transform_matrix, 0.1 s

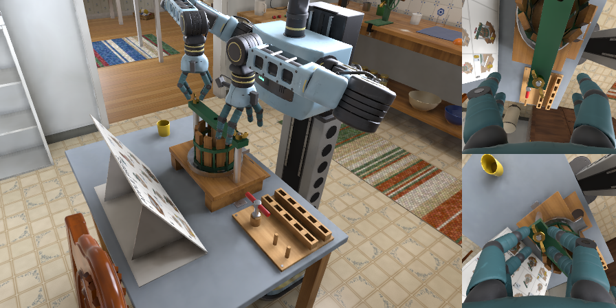R 339 -122 258, 0 0 -100, -80 60 0, 25, tips 19 -21 131, 19 21 131, -19 21 131, -19 -20 131. L 338 128 257, 0 0 -100, -98 -22 0, 112, tips 18 66 131, 19 -66 131, -19 -65 131, -19 65 131. Base. Camera 807 749 734, -47 -66 -59, -83 56 4
right matrix: -0.597 -0.803 0.004 0.339 -0.803 0.597 0.004 -0.122 -0.005 -0.001 -1.000 0.258; gripper: 0.025; thumb: 0.019 -0.021 0.131; index: 0.019 0.021 0.131; middle: -0.019 0.021 0.131; ring: -0.019 -0.020 0.131
left matrix: 0.221 -0.975 -0.003 0.338 -0.975 -0.221 0.003 0.128 -0.004 0.002 -1.000 0.257; gripper: 0.112; thumb: 0.018 0.066 0.131; index: 0.019 -0.066 0.131; middle: -0.019 -0.065 0.131; ring: -0.019 0.065 0.131
base: 0.000 0.000 0.000

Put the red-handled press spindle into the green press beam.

right matrix: -0.597 -0.802 0.004 0.343 -0.802 0.597 0.004 -0.162 -0.006 -0.001 -1.000 0.284; gripper: 0.026; thumb: 0.018 -0.021 0.131; ring: -0.019 -0.021 0.131
left matrix: 0.442 -0.897 -0.005 0.358 -0.897 -0.442 -0.007 0.151 0.004 0.007 -1.000 0.280; middle: -0.019 -0.066 0.132; ring: -0.019 0.066 0.132
